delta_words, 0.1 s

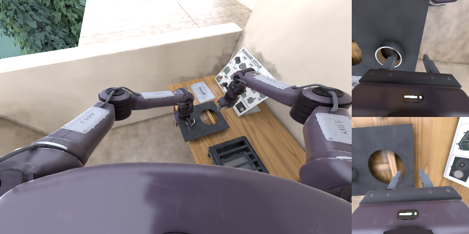R 316 664 450, -2 100 4, 94 0 34, 50. L 43 705 356, -3 99 10, -95 0 -32, 70. Base. Camera 755, 0 87 50, 100 0 0

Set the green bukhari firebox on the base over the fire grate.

R right 10 up 42 away 7 tipaway 4 ccw 5 tipleft 3 close 10 L up 20 near 3 tipaway 7 tipleft 2 close 30 B500500500
